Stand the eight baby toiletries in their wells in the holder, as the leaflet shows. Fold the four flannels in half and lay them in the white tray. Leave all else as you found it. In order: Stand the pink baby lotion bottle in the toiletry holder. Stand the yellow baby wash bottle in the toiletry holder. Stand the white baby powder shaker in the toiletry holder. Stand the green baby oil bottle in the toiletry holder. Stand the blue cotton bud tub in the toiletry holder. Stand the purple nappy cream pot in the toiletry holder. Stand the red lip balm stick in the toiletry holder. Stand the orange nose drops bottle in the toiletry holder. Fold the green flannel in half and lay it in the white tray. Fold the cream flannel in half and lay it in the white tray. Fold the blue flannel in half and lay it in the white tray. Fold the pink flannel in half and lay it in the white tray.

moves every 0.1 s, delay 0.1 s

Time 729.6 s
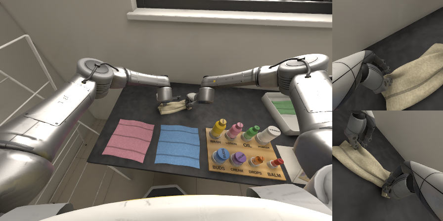C552 R539663385500600500467500594000t519553631i524560636m506562636r489555632e603555326 L495663390500600500525500403002t518452630i524435635m507435635r489437631e441560329 E496552

Rt502523487 L499499500t502479490i498518493m499509496r500502500
Rt502523487 Lt502478489
Rt502523487 Lt502478489i498519493m500509496
Rt502523487 Lt502478489m500510496r500501500
Rt502523487 Lt502478489
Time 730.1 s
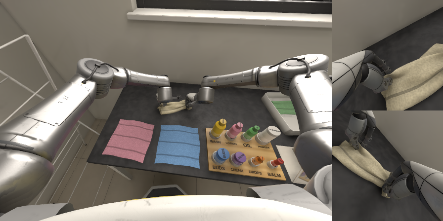C552 R539663385500600500467500594000t519553631i524560636m506562636r489555632e603555326 L495663390500600500525500403001t518452631i526435635m506435635r489440631e441560329 E496552

Rt502523487 Lt502477488i496519492r500501500
Rt502523487 Lt502477488
Rt502523487 Lt502477488i497520492m500510496
Rt502523487 Lt502477488i497520492
Rt502523487 Lt502477488
Rt502523487 Lt502476488r500501500
Rt502523487 Lt502476488m500510496
Rt502523487 Lt502476488
Rt502523487 L499498498t502476488m499511495
Rt502523487 L499497498t502476488i497521492
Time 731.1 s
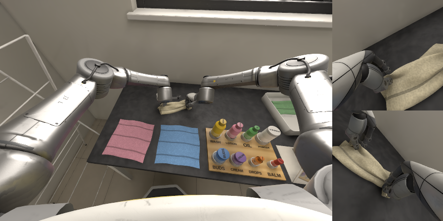C552 R539663385500600500467500594000t519553631i524560636m506562636r489555632e603555326 L495663390500600500525500403000t518452631i525435635m507436635r489441631e441560329 E496552

Rt502523487 L499495498t502476488
Rt502523487 L499493497t502476487r500501500
Rt502523487 L499492497500499500500t502475487
Rt502523487 L499491497t502475487
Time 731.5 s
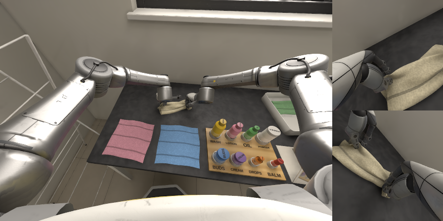C552 R539663385500600500467500594000t519553631i524560636m506562636r489555632e603555326 L495661389500600500526500403000t518452631i524435636m506436635r489442631e440558330 E496552

Rt502523487 L500490495500499500500t502475487
Rt502523487 L501490494500499500500t502475487m500511495
Rt502523487 L501491494500499500500t502475487
Rt502523487 L500492493500498500500t502475487i497521491
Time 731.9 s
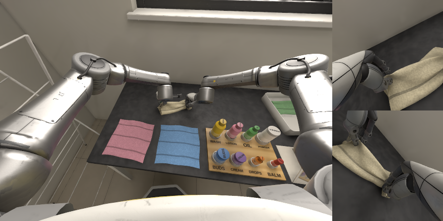C552 R539663385500600500467500594000t519553631i524560636m506562636r489555632e603555326 L496657388500600500527500404000t518452631i524435636m506436635r489442631e439555330 E496552

Rt502523487 L500492493t502475487
Rt502523487 L500492493500499500500t502475487
Rt502523487 L500493493t502475487
Rt502523487 L500494494500499500500t502475487
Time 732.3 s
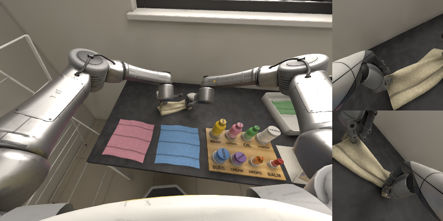C552 R539663385500600500467500594000t519553631i524560636m506562636r489555632e603555326 L496654385500600501529500404000t518452631i524435636m506437635r489442631e439552330 E496552

Rt502523487 L499495495t502475487
Rt502523487 L499496496499499500500t502475487
Rt502523487 Lt502475487
Rt502523487 Lt502475487
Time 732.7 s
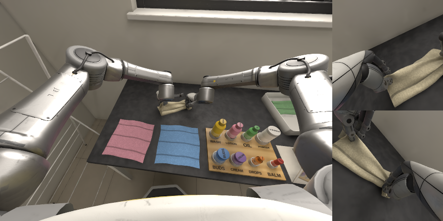C552 R539663385500600500467500594000t519553631i524560636m506562636r489555632e603555326 L496653384500600500530500405000t518452631i524435636m506437635r489442631e438551330 E496552

Rt502523487 Lt502475487
Rt502523487 L500499498t502475487
Rt502523487 Lt502475487
Rt502523487 Lt502475487
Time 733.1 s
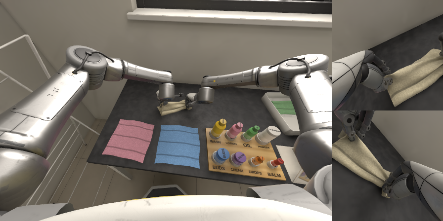C552 R539663385500600500467500594000t519553631i524560636m506562636r489555632e603555326 L497653384500600500530500405000t518452631i524435636m506437635r489442631e438551330 E496552

Rt502523487 Lt502475487
Rt502523487 Lt502475487
Rt502523487 Lt502475487
Rt502523487 Lt502475487
Rt502523487 L499499499501500500500t502475487
Rt502523487 L498500500t502475487
Rt502523487 L498502500501499501500t502475487
Rt502523487 L498504500502498501500t502475487
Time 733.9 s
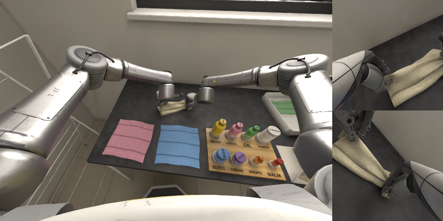C552 R539663385501600500467500594000t519553631i524560636m506562636r489555632e603555326 L496653384500600501530501405000t518452631i524435636m506437635r489442631e439552330 E496552

Rt502523487 L498505500503498501500t502475487
Rt502523487 L498506501504498501500t502475487
Rt502523487 L498507500504498501500t502475487
Rt502523487 L499506498503499501500t502475487
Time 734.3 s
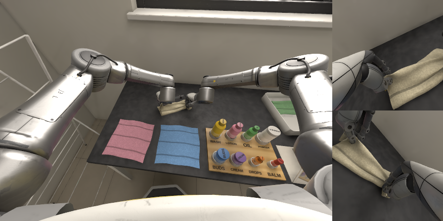C552 R539663385501600500467500594000t519553631i524560636m506562636r489555632e603555326 L496657385498600506533506406000t518452631i524435636m506437635r489442631e441554330 E496552

Rt502523487 L499505497503499501500t502475487
Rt502523487 L500504494t502475487
Rt502523487 L501504492502499501500t502475487
Rt502523487 L502504491t502475487
